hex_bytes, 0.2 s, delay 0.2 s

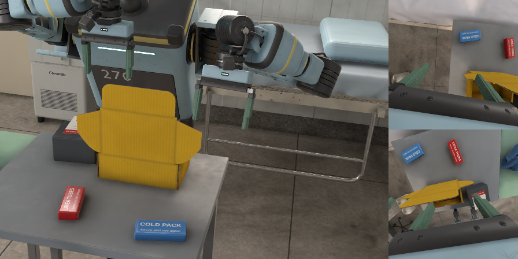R -183 458 1247, 0 100 -1, -98 0 19, 92. L 89 536 1168, -11 94 -31, -94 1 35, 110. Base. Camera 762, 2 44 90, 100 -5 0

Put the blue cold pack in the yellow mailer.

A118E590D81484178B5579FD7F298D6DB7DDB2D38C800800800
